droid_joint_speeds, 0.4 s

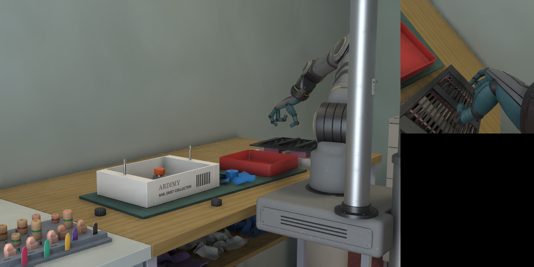R joints 80 45 41 72 2 49 -58, 443 -388 114, -1 0 -100, 100 4 -1, 31, tips 12 9 91, 13 69 92, 5 37 62. Torso joints 458. Base. Camera -517 1225 385, 63 -76 -15, -77 -63 -1

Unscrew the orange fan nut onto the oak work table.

[0.09, -0.73, 0.22, 1.03, 0.26, -0.60, 0.40, 0.61, 0.000, 0.000, 0.000, 0.000, 0.000, 0.000, 0.000, 0.000, 0.000, -0.001, 0.000, 0.000, 0.000]
